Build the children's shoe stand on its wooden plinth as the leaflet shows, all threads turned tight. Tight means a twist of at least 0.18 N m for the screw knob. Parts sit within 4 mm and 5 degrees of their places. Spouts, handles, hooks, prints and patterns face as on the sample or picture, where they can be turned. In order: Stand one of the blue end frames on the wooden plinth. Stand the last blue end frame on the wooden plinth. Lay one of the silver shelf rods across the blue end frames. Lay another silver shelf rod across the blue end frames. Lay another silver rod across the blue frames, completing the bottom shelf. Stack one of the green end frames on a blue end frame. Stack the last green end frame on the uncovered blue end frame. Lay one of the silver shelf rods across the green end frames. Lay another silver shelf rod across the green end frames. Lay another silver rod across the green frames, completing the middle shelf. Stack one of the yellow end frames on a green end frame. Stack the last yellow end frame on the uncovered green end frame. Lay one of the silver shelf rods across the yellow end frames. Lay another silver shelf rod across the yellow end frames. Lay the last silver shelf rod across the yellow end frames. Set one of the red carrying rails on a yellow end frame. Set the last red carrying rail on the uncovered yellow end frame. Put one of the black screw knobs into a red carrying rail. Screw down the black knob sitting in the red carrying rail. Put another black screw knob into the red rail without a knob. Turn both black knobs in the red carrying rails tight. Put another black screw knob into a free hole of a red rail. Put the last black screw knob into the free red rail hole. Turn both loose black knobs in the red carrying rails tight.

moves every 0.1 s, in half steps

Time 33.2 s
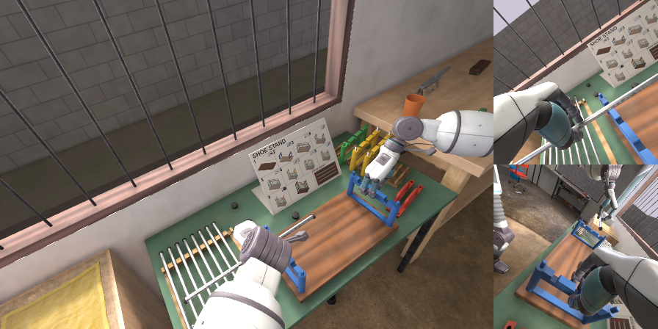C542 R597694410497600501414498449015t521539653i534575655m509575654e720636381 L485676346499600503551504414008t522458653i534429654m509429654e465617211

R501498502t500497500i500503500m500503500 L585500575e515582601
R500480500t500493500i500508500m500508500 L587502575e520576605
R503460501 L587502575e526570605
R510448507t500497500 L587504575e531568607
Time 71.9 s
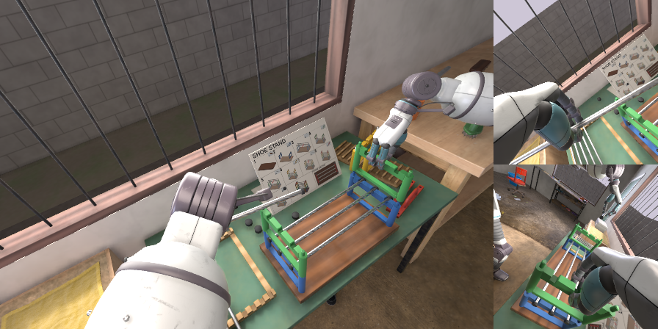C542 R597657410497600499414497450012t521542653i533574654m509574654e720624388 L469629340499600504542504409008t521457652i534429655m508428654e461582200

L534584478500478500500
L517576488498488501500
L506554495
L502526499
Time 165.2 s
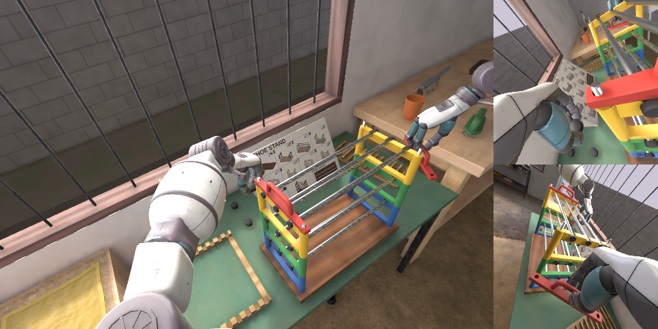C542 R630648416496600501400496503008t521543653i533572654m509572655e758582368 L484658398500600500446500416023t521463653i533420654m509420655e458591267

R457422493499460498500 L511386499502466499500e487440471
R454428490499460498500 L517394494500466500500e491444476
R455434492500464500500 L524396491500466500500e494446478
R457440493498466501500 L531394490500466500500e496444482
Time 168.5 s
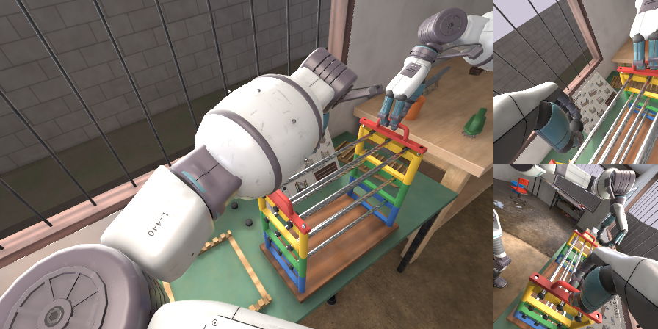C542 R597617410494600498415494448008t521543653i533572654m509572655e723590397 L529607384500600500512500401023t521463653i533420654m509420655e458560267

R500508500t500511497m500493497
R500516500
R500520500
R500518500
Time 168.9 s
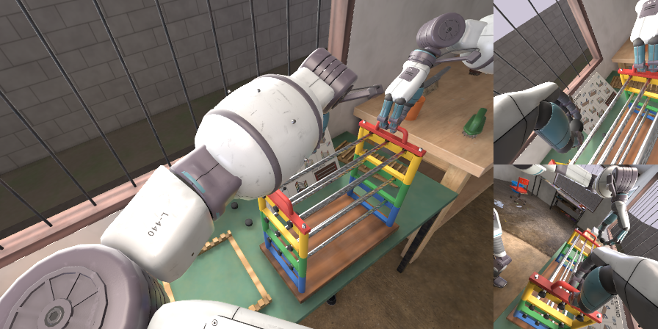C542 R597620410494600498415494448008t521543653i533572654m509571655e723591397 L529607384500600500512500401023t521463653i533420654m509420655e458560267

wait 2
R500502500
hold
Rt500508498i499496499m500496498 L502500504
Rt500503499i500499499m500498499 L515502513
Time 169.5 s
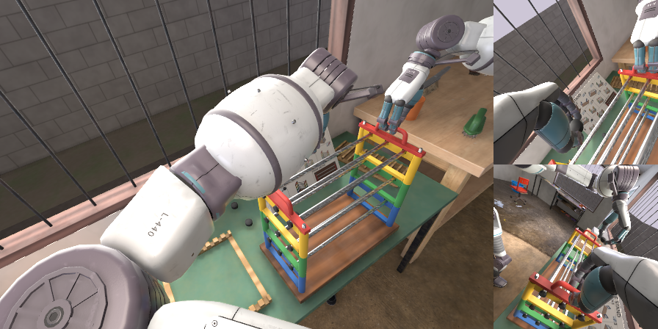C542 R597621410494600498415494448008t521543653i533572654m509571655e723592396 L529607384500600500512500401023t521463653i533420654m509420655e458560267

Rt500499500i500501500m500501500 L532502527
L554504546e524488571
Rt500499500i500501500m500501500 L570504561499498503500e534482592
Ri500501500m500501500 L580504569500498504500e544484605
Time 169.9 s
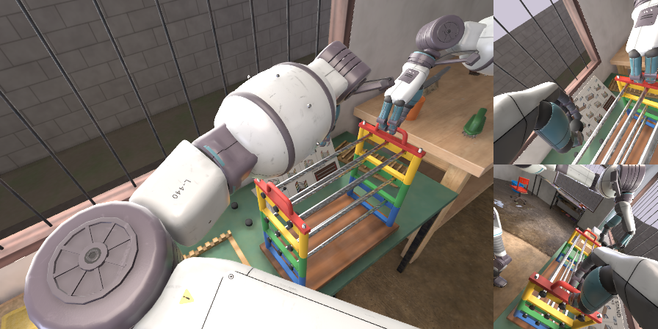C542 R597621409494600498415494448011t521541653i533573654m509573655e723592396 L539608392500600500512500401023t521463653i533420654m509420655e463558281

R501498502t500497500i500503500m500503500 L583506572500500504500e551488606
R501480502t500494500i500507500m500508500 L583504570500500504500e556488604
R503464501t500492500i500509500m500509500 L582506568500500504500e561488600
R516460510 L582508568500500504500e564492596
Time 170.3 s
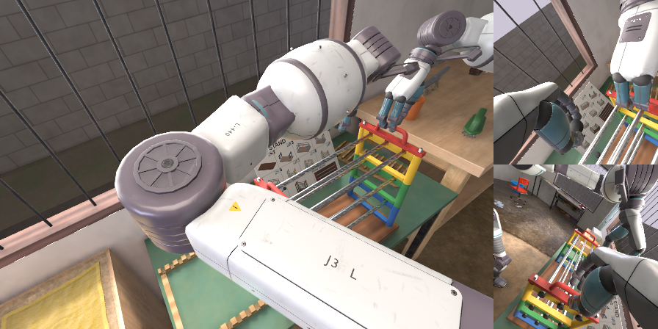C542 R597617410494600498415494447024t521536653i533580654m509580655e723590397 L556609407497600499512499401023t521463653i533420654m509420655e475555303

R533466524t501502500i500498500m500498500 L583506570502500504500e568494592
R557484542499504498500 L584512569502500504500e571498588
R576500555501506497500 L584514569502500504500e575498582
R586512562501508497500 L578520565500500504500e574504574
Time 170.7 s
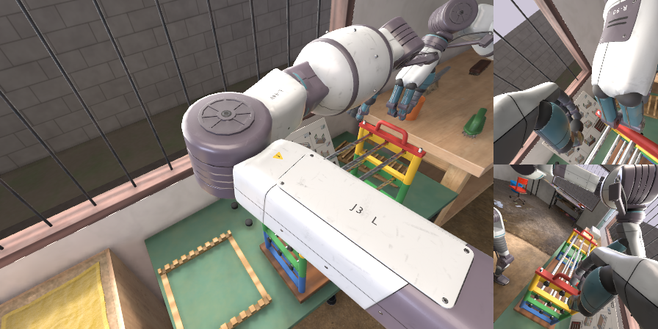C542 R608613418495600499414495449021t521537653i533578654m509578655e729588394 L574612421494600498513499401023t521463653i533420654m509420655e490554322

R585516560502508495500 L569524559e567510564
R583522561502508495500 L546532538e543518542
R578522561500508496500 L520532519e521518521
R578518559500508496500 L502518505
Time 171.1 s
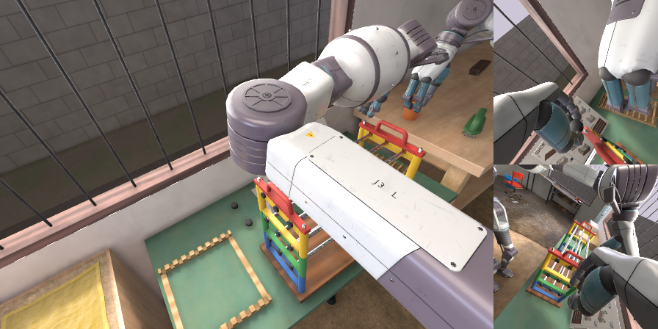C542 R626617431497600499411497454020t522538653i533578654m509578655e738586387 L585617430493600498513499401023t521463653i533420654m509420655e500557332

R572520553502506495500 Lm500507497
R557516542 L499502498
R540510530501502497500
R520506515
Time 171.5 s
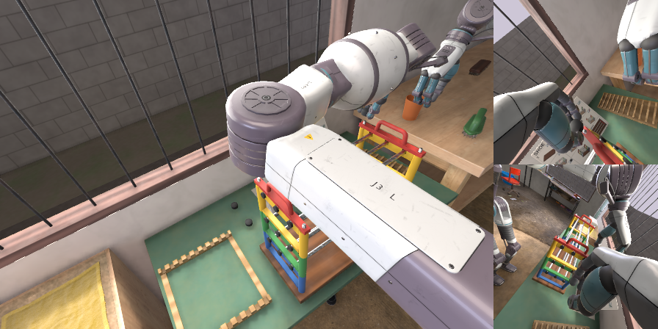C542 R638620440499600500410499457020t522538653i533578654m509578655e742586384 L584618430493600499513499401023t521464653i533420654m509420654e500558332

hold
hold
hold
R500500500
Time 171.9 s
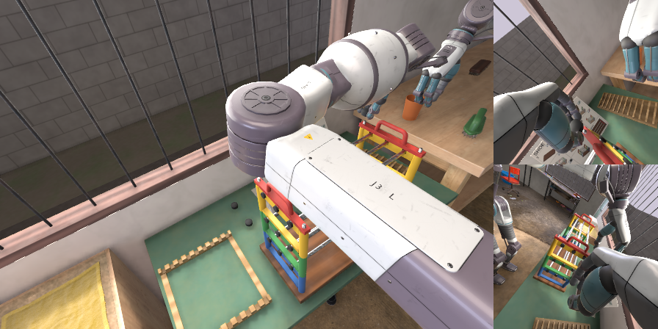C542 R639621440500600500410500457020t522538653i533578654m509578655e742586384 L584619430493600498513499401023t521464653i533420654m509420654e500558332

hold
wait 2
R500500500
R500500500
hold
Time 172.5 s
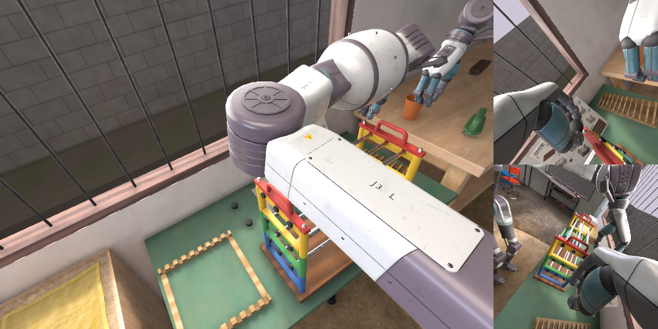C542 R639621441500600500410500457020t522538653i533578654m509578655e742586384 L584619430493600498513499401023t521464653i533420654m509420654e500558332

L502500499
L502504499
L502512499502500499500
L499516498
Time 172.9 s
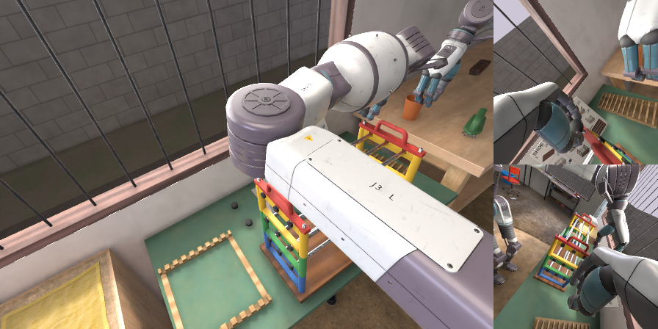C542 R639621441500600500410500457020t522538653i533578654m509578655e742586384 L585620430493600499513500401023t521464653i533420654m509420654e500558332

L497518499502500499500
L500516500
L502516499
L502514499
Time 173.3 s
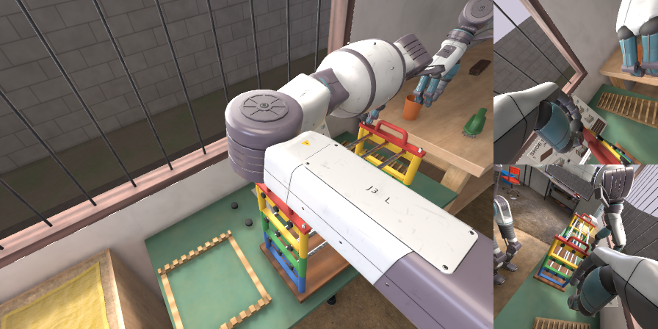C542 R639621441500600500410500457020t522538653i533578654m509578655e742586384 L584623430494600500513500401023t521464653i533420654m509420654e499561332

L500512500
L500510500
hold
hold
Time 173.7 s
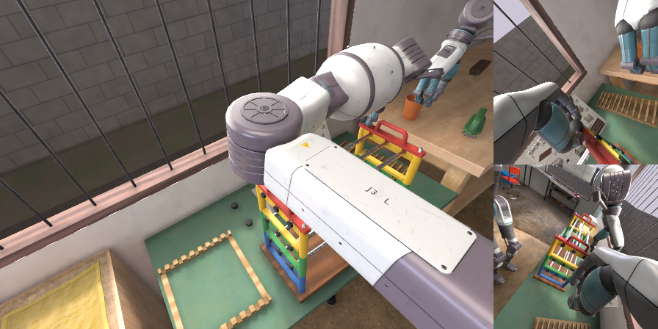C542 R639621441500600500410500457020t522538653i533578654m509578655e742586384 L584625430494600500513500401023t521464653i533420654m509420654e499562332

hold
Lt501494499i500502500m500503499
Lt500501500i500501500m500501500
Li500499500m500499500
hold
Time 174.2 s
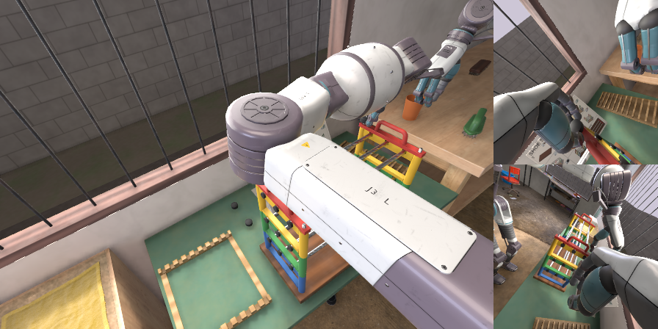C542 R639621441500600500410500457020t522538653i533578654m509578655e742586384 L584625430494600500513500401026t521466653i534419654m509419655e499562332

Lt500500499i500499500m500499500
Lt500501500i500498500m500499500
Lt500505500i500495500m500495500
Lt500507500i500492500m500492499
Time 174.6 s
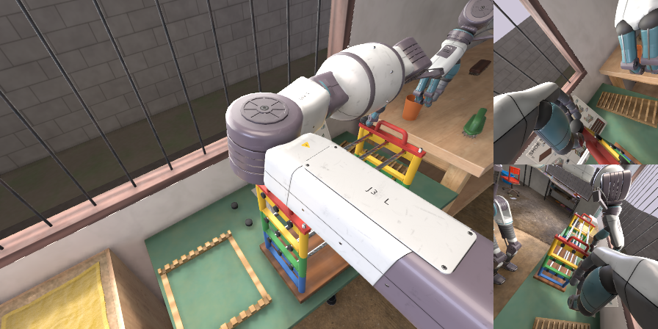C542 R639621441500600500410500457020t522538653i533578654m509578655e742586384 L585625430494600500513500401030t521467653i534416654m509417655e499562332

Lt501505500i500495500
Lm500498500
hold
hold
R497490499t500497500i500504500m500504500
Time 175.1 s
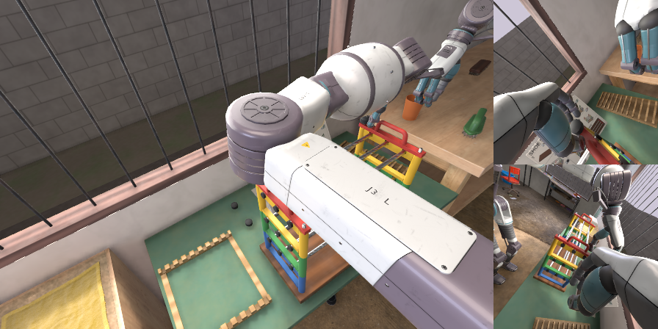C542 R639621441500600500410500457020t522538653i533578654m509578655e742586384 L585625430494600500513500401040t521472653i534411654m509412654e499562332

R493474499t500493500i500507500m500507500
R473460495500496500500t500492500i500508500m500508500e480490518 L500488500
R444454488502490499500e459492534 L498470501e500478496
R417460483503484497500e436500547 L488456499
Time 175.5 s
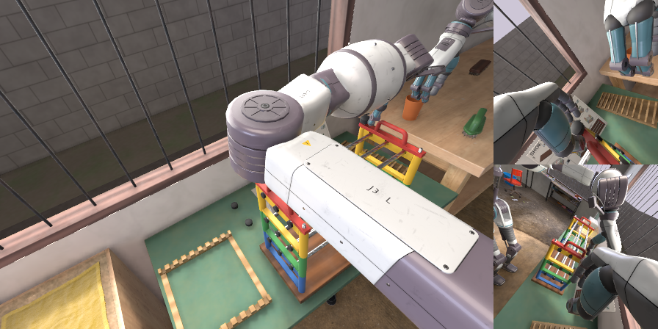C542 R634614439500600501411500454036t521530653i533586654m509586655e738585388 L585622430493600500512500401040t521472653i534411654m509412654e499560332

R403472481502482495500e421504554 L473456495
R396488479502480495500e414508553 L448474488500504500500t500499500
R394494480503480497500e411508550 L418492485499508498500t500496500i500501500m500502500
R395496478503480497500e409506546 L397504481501514497500t500499500m500501500
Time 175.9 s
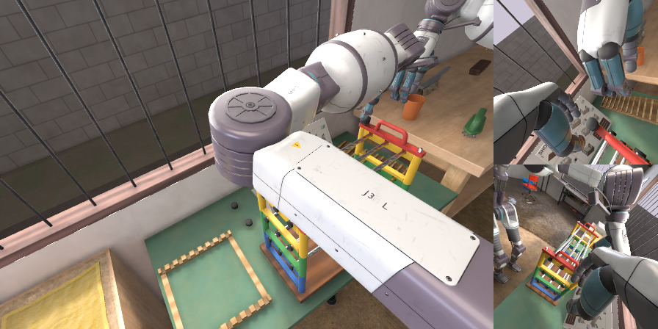C542 R613610436503600502418504442037t521529653i533587654m509587655e720586399 L575616428493600500510501400039t521471653i534412654m509412654e492557325

R394504476505480496500e407506542 L390518476501520497500t500498500
R397512477505480496500e407508536 L390522476501524497500t500502500i500501500
R403520481504482498500e412508529 L391520477498526496500
R422536483502486499500 L392524479498526496500
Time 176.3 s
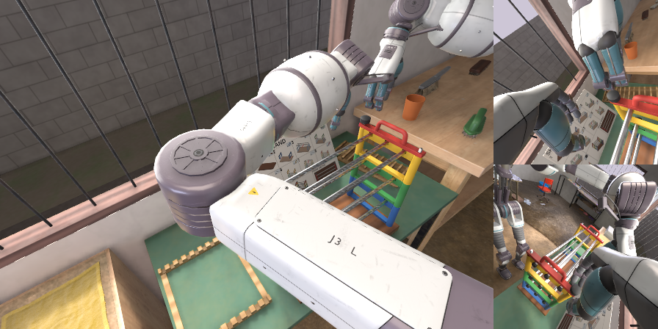C542 R592612431505600506427508432037t521529653i533587654m509587655e701587407 L552620424495600501493501400038t521471653i534413654m509413654e477563308

R449552490 L393530478498526496500
R476554496 L394526480499526498500e453530427
R495548498 L394526480499526498500e462524432
R502534499 L395530478499526498500e467528438
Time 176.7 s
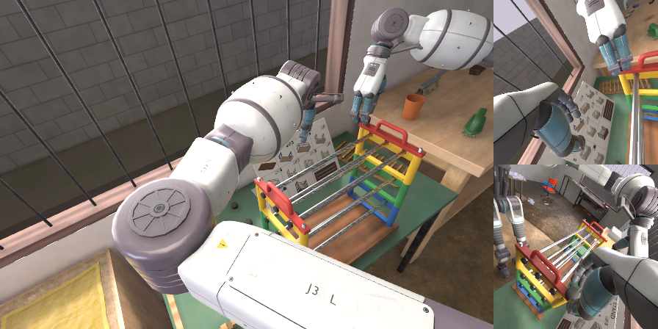C542 R585623430506600506430508430037t521529653i533587654m509587655e695592408 L529626419497600501474501403038t521472653i534413654m509413654e467569293

R502516499 L395534478498526496500e472534444
L398542479498526496500e478540453
L397546481499526498500e484540461
L401554481499524498500e490542469
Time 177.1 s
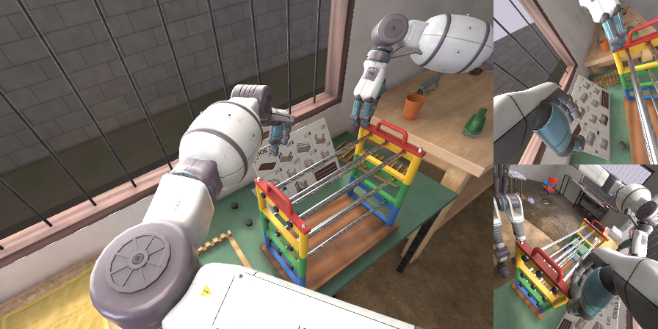C542 R585624430505600506430508430037t521529653i533587654m509587655e696593407 L507634415499600502457501410039t521472653i534413654m509413654e462577282

L408564483497522499500e494546478
L416570484497518499500e497544484
L423578485500512500500e498542486
L430586486e499542487
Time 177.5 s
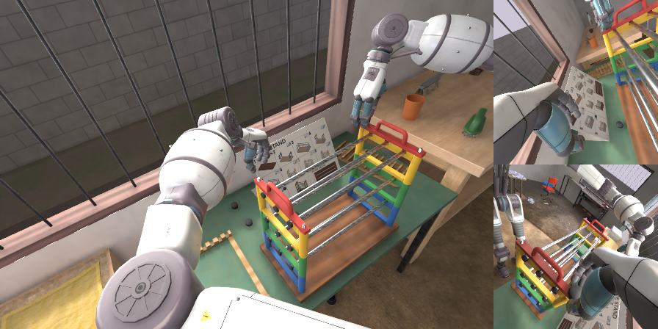C542 R585625430505600506429508430037t521529653i533587654m509587655e696593407 L489649411500600500445500416039t521472653i534413654m509413654e461587278

L438590489e502542490
L448598488498500501500e505546496
L458602491e507548501
L468608493e511550504
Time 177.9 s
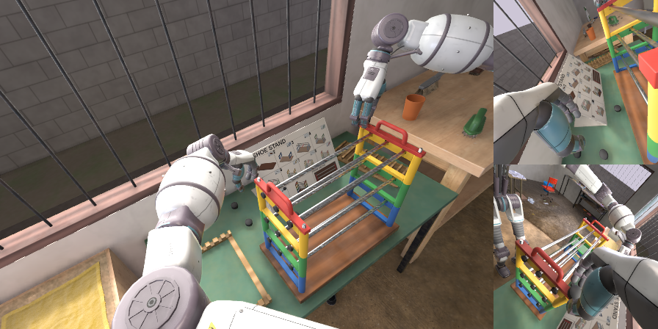C542 R585625430505600506430508430037t521529653i533587654m509587655e696593407 L478669408500600500445500417039t521472653i534413654m509413654e462596277

L476608496e514550507
L484610499e516552510
L492614497e519556513
L495612498e522556514
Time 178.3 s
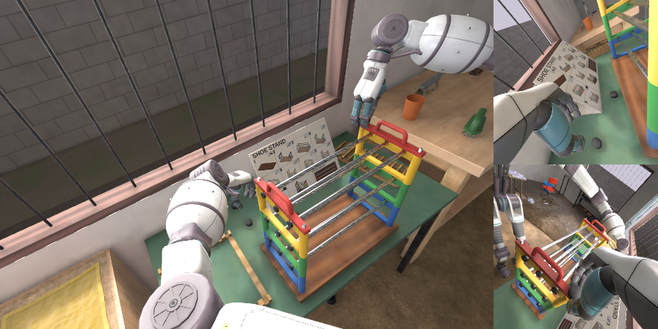C542 R585625430505600506430508430037t521529653i533587654m509587655e696593407 L474693407500600499445500417039t521472653i534413654m509413654e466608280

L496602502e525550517
L500592500e523546516
L502572499e518538511
L500540500e511522506
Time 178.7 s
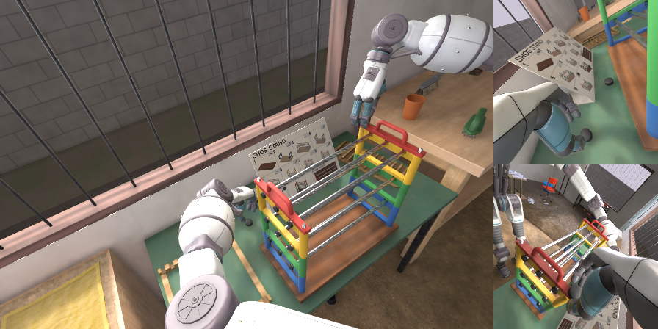C542 R585625430505600506430508430037t521529653i533587654m509587655e696593407 L474712407500600499445499416039t521472653i534413654m509413654e470618283

L501514502e505506502
hold
hold
hold
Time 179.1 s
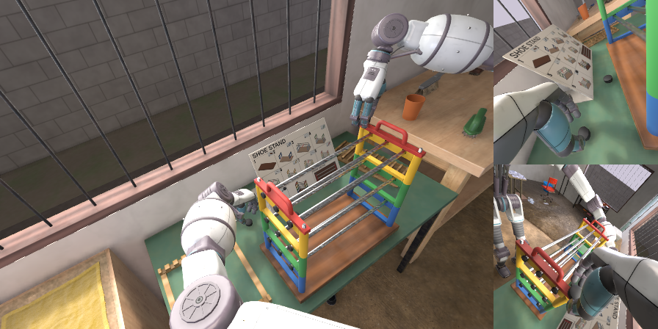C542 R585625430505600506430508430037t521529653i533587654m509587655e696593407 L474714407499600500445500416039t521472653i534413654m509413654e471619284

hold
hold
R498498501
hold
hold
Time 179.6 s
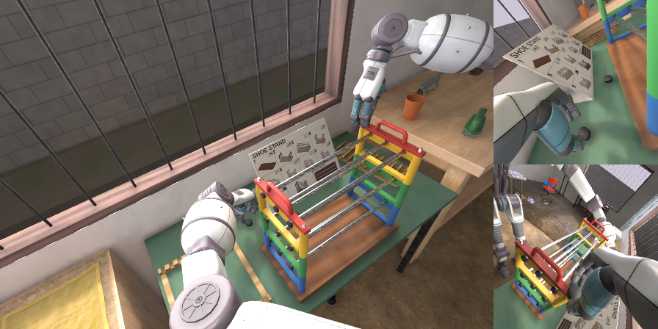C542 R585624430505600506429508430037t521529653i533587654m509587655e695593407 L474714407499600500445500416039t521472653i534413654m509413654e471618284

hold
R502502499500476500500t500501500i500499500m500498500 L498508501
R502502499500454500500t500504499i500500501 L497516499
R499502498501446497500t500507499i500498500m499497499 L497530499
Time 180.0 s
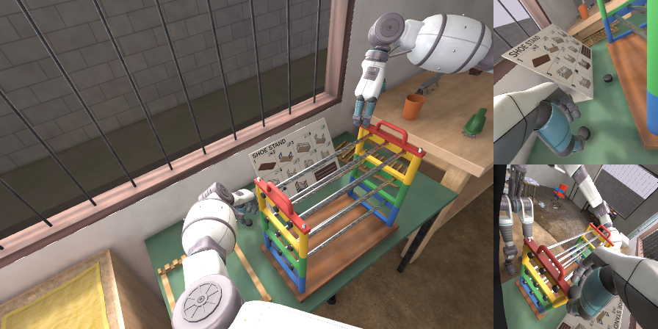C542 R585625430504600507441508419035t522530653i533586655m509585655e692593408 L474715407499600500445499416039t521472653i534413654m509413654e472619284

R500500500501450497500t500503500m500497500e458492510 L496538502
R500500500499466498500t500498501i500495500m500495500 L500542500
R500500500499484498500 L502540499t500499500i500501500m500501500
R502500499i500495500m500495500 L502524499t500496500i500504500m500505500
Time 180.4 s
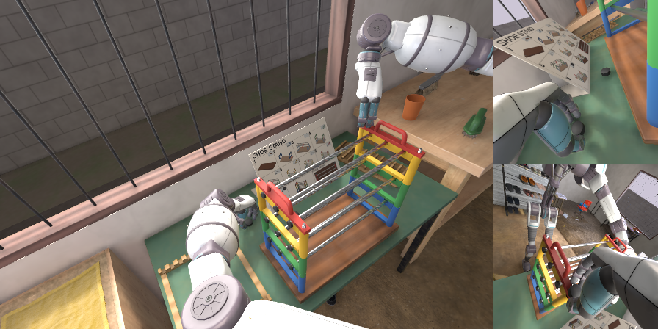C542 R585625430503600508463508407029t522531654i533582655m509581654e686593410 L473724407500600500445499416038t521472653i534413654m509413654e475624286

Rt500499500i500494500m500495500 L500510500
Ri500494500m500495500 Lt500496500i500504500m500505500
Ri500495500m500500499 Lt500497500i500504500m500505500
Rt500504499i500499499m500499499 Lt500497500i500504500m500505500
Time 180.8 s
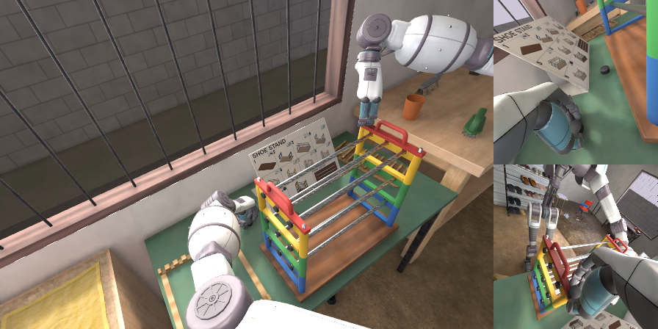C542 R585625430503600508464509407026t522530654i534576655m509577655e685592410 L473725407499600500445500416028t522467653i534418654m509419654e475625286

Rt500509498i500498499m500497499 Lt500500501i500504500m499500500
Rt501512498i499496499m499494499 Lt500501500i500504500m500499500
Rt501510499m499495499 Lt500499500i500499500m500501500
R500500500500506500500t501509498 Lt500494499i500501500m500503500
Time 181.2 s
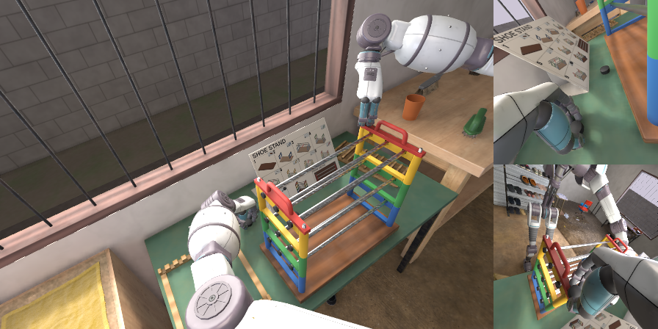C542 R585625430503600508464509407024t522533653i533576655m509577655e685592410 L474725407499600500445499416027t521468653i534421655m509420655e475625286

R498502501500534500500i499495498m500495498 Lt500493499m500504499
R499502503501566502500t500510498
R501502502501592502500e579498481 Lt500494499i499503499
R501502502501602502500t500511498i500495499m500494498 L501498502t500493498m500504498
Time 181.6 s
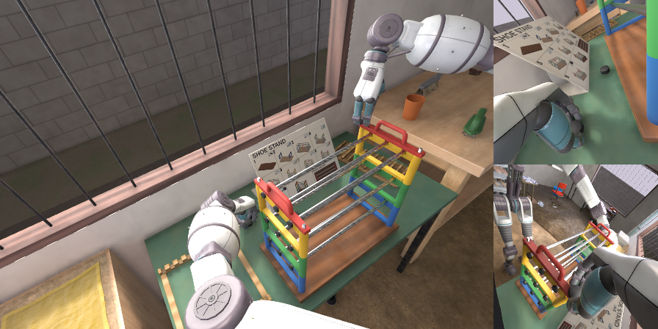C542 R585625430507600506430509430023t522533653i533576654m509576654e695593408 L473725407499600500445500416025t522466653i534421655m509421655e475625286

R501502502501604502500t501512497 L501482502t501492498i499503499
R499502503501602502500e575488477 L500464500
R500502500501596502500 L497440499i500504499e475462485
R500502500501592502500i499495498 L497424499t500492498e472452482
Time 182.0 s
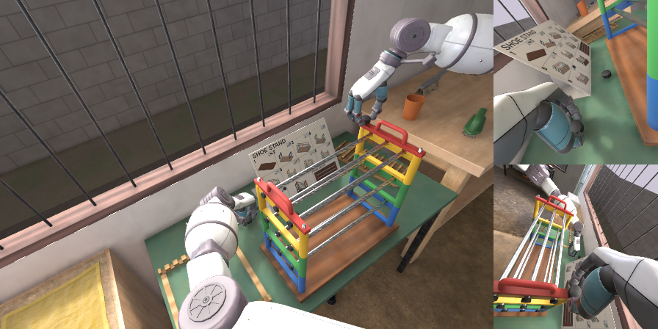C542 R585625430510600501401510494023t521533653i534576655m509577654e709590403 L473718407499600500445499416024t522466653i534421655m509421654e472621284

R500500500501590502500t500507499i499497499m500496499 L499406503t500491498m499505499e472448482
R502502499501586502500t500501500i500499500m500499500 L500400500e473446479
R501500497501570502500t500499500i500501500m500501500 L500390500e473444479
R501502497501542502500 L500388500t500490498i499505499m500506498e476444482
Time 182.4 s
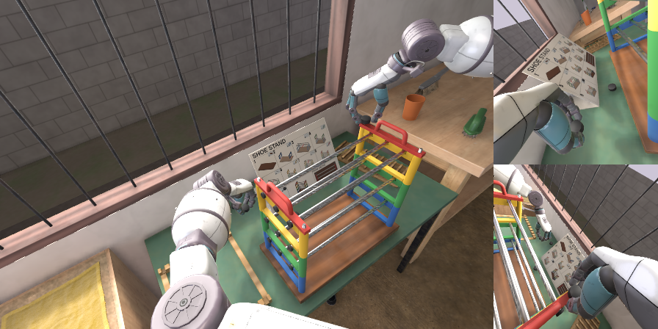C542 R585625430507600495414509550025t521531653i534577655m509578655e714587402 L473697407499600500445500416024t522465653i534421655m508421655e466610280

Rt501499500i500501500 L500390500t500489497i499505498e479446483
R499500498502500499500t501499500i500501500m500501500 L500388500t501488497i499506498e483446486
R501500497502482499500t501495500i500505500m500504500 L501388497e484448485
R501500497500454500500t500496500i500508500m500508500 L503388497e485448487
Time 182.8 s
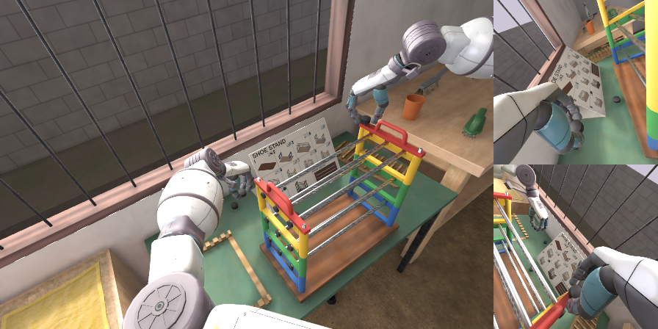C542 R585625430507600496415508552029t522530653i534579655m509580655e714587402 L473674407499600500445500416023t522465653i534422654m509421655e462598277

R502502499500430500500t500499500 L502394495e487452486
R500500500500418500500t500502500m500503500 L504402494e490456487
R498498501498412501500t500503500 L506404493e492458486
R498500501497408499500m500499500 L507406490e491458484
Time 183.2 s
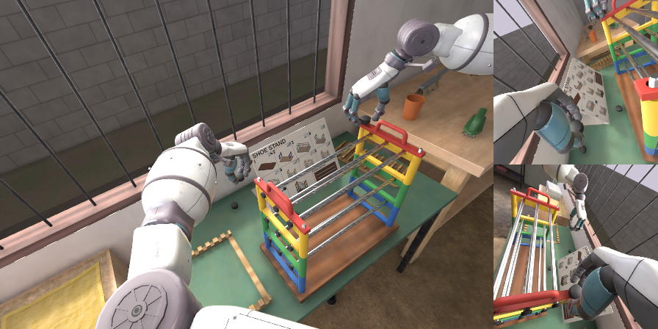C542 R585625430508600501400508500036t522529653i534585655m509586655e711589402 L474652406499600500445500416023t522465653i534422654m509421655e460589274

R499502498497404499500 L509404485e490458483
R499500498499398498500 L514404478499492498500e489456472
R499496498500394500500 L516404473500480500500e488452459
R498496496499400498500 L519420469500470500500e488454450
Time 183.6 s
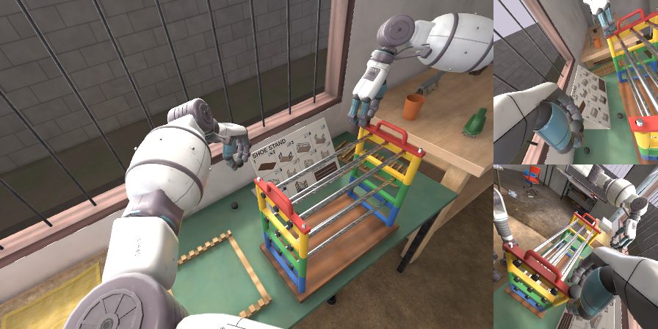C542 R585625430505600507425508434035t522530653i534585655m509585655e698591407 L477632402499600501451500413023t522465653i534422654m509421655e457579268

R500500496498412496500t500501500i500498500m500498500 L520438467499466498500e489462452
R499498498498438496500t500505500i500495500m500495500 L522448466499464498500e491466451
R498500501499468498500i500495500m500494500 L525458462500466500500e493470451
R500500500501488497500t499500500i500494500m500494500e484504503 L526468462500468500500
